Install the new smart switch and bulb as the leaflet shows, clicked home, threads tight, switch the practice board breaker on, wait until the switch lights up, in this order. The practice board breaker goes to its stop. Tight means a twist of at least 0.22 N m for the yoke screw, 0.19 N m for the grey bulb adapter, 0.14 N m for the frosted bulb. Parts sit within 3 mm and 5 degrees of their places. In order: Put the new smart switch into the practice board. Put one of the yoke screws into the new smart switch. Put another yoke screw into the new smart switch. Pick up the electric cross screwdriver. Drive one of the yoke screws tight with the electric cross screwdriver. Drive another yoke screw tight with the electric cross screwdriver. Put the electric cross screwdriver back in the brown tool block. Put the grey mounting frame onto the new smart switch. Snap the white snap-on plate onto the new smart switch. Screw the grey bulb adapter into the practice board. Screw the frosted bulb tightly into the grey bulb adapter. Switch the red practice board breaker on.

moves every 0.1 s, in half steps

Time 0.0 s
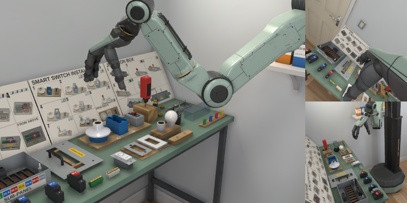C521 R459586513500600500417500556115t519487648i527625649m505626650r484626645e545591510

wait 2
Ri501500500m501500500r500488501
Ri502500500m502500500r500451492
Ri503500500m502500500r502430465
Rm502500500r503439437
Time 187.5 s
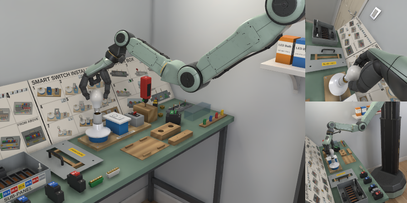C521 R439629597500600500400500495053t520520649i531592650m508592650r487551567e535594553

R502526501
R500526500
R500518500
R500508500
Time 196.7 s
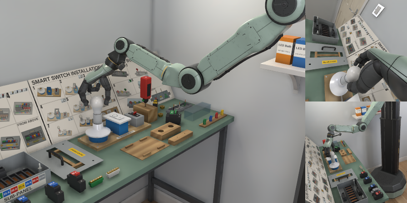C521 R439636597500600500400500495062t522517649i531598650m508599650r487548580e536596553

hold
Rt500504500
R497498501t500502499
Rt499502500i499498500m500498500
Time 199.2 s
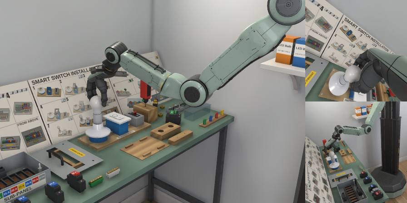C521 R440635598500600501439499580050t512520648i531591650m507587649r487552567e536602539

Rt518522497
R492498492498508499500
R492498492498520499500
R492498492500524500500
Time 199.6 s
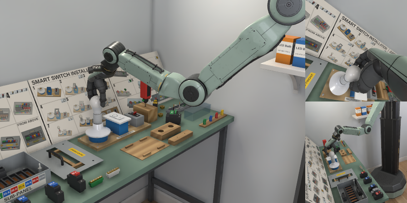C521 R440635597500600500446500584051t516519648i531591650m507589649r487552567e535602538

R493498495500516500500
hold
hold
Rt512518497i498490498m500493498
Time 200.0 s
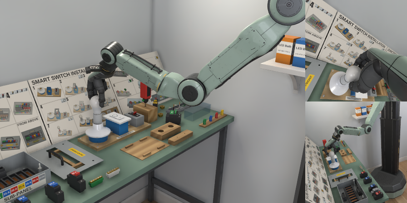C521 R440635597500600500449500586052t517519649i531591650m508589650r487552567e534601537

R495496496t504507500i499496500m500497500
Rt499500500i500501500m500501500
R495496496500500500500t499500500
R497496497500490500500t500500499i500501500m500501500
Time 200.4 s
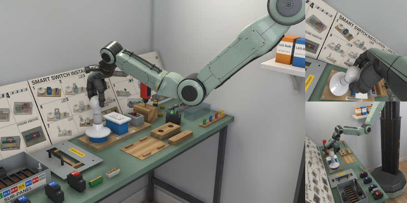C521 R439635597500600500450500586056t516517649i531592650m507591650r487552567e533601537

R499494497500482500500t501500500i500501500m500501500
R501482498498482499500t501498500i500503500m500502500
R500464500498486499500t501495500i500506500m500507499r500499503
R500444500t502494500i500508500m500510500r500497507
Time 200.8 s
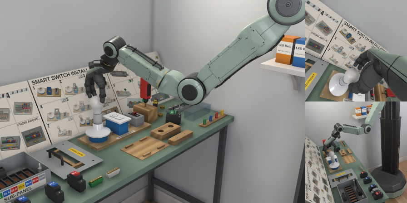C521 R439629597500600500439500579063t517514649i531596650m507596650r487551569e534601539

R500438500t502496500m501507500r500497508
R500458500i500503500r500498508
Rt501500500r500500506
Rr500500504
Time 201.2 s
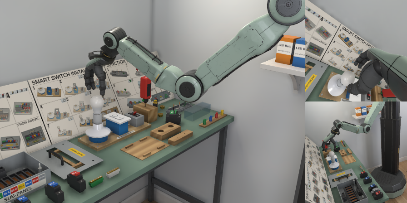C521 R439622597500600500439500579071t519511649i531601650m508601650r487549578e532599540

R500500500500498500500
hold
hold
R529500530t500502500i500498500m500498500
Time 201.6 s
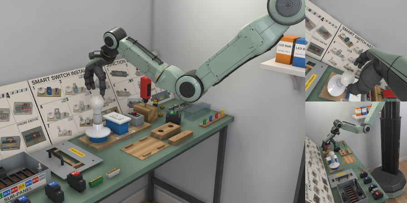C521 R440622597500600500438500579070t519511648i531601650m508601650r487548579e532599540

R555500563t500506500i500495500m500495500
R573506582t500509500i500492500m500492500
R579514589500498500500t500511500i500490500m500490500
R577536584500492500500t500511500i500489500m500489500
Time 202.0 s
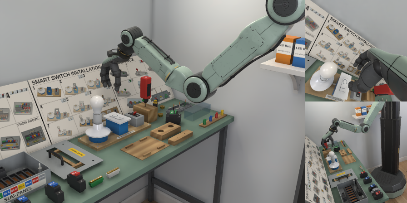C521 R456624616500600500437500578051t519521649i531591650m508591650r487548579e540602547

R572558575500488500500t500510500i500489500m500488500
R569568571500486500500t500509500i500495500m500495500
R567572571500486500500t500502500i500495500m500495500
R560576563500488500500t500502500i500497500
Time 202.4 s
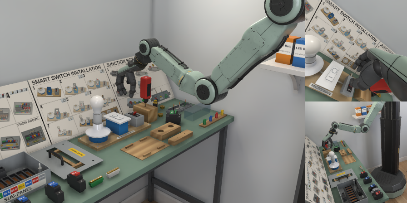C521 R471639631500600500429500570034t519530649i531583650m508583650r487548579e551606553

R548580551500490500500t500501499m500497499
R531580533502494501500t501511497i499494498m500494498r500500498
R518576519t500502500i500499500m500499500r500500501
R509570508502498501500t501503500i500497500m500498500r500500499
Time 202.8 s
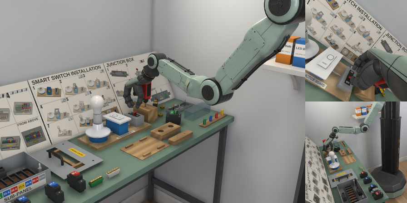C521 R477656638500600500426500567025t520535647i530579649m508578649r487548579e557607555

R504558502t500495502i500503501m500503501r500500501
R500534500t500497501
hold
hold
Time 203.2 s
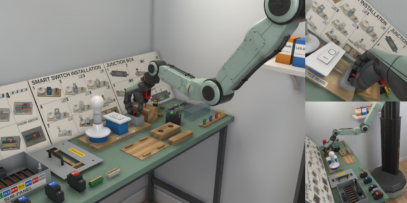C521 R478663638500600500426500567030t520532649i530581650m508581650r487548579e557608555

hold
R492500508
R483500514
R479500517
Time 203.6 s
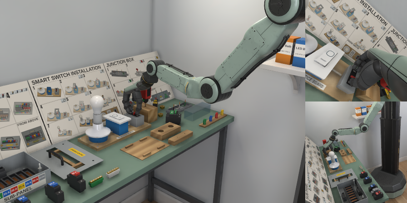C521 R475663640500600500426500567033t519528649i530581650m508581650r487548579e556606556

R479500517t500501500
R479500519t500506499
R479500519t500511499
R483500514t501517498
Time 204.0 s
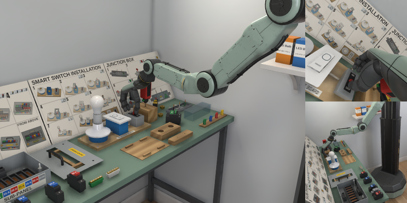C521 R472662643500600500426500567038t519523650i530581650m508581650r487548579e552602560

Rt501519498
Rt501516497
Rt501518497
R497496503t501515497i500503500m500503500
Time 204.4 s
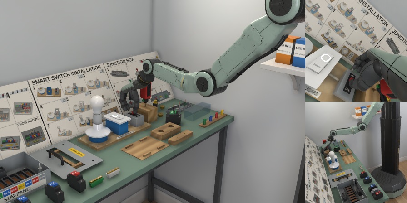C521 R472662643500600500426501567036t519526649i530581650m508581650r487548579e552601561

R502474496t501511497i500506500m500506500
R511446485t501506497i500509500m500509500
R516424468t501497498i500510500m500511500
R520416454t500482501i500511500m500511500
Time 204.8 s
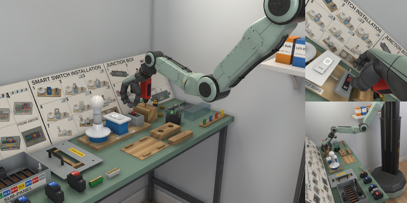C521 R474650639499600501426499567042t520531647i530591650m508592650r487548579e555605557

R517418455t500479502i500511500m500511500
R514430462
R508458477
R504486491
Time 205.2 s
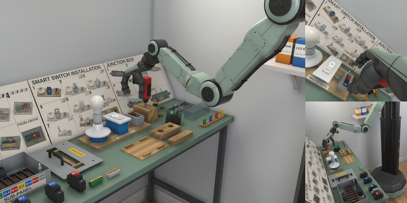C521 R477638632499600501426499567069t520512649i530600650m508600650r487548579e556608553

hold
hold
hold
hold
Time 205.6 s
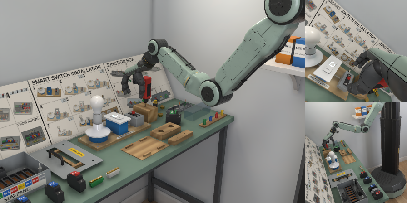C521 R477638632500600500426500567070t520512649i530601650m508601650r487548579e556608553

hold
hold
hold
hold
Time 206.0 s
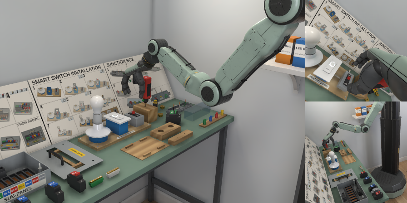C521 R477638632500600500426500567070t520512649i530601650m508601650r487548579e556608553

hold
hold
hold
hold
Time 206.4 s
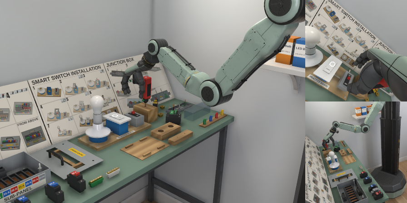C521 R477638632500600500426500567070t520512649i530601650m508601650r487548579e556608553

hold
hold
hold
hold
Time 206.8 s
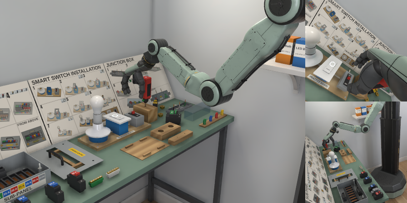C521 R477638632500600500426500567070t520512649i530601650m508601650r487548579e556608553

done
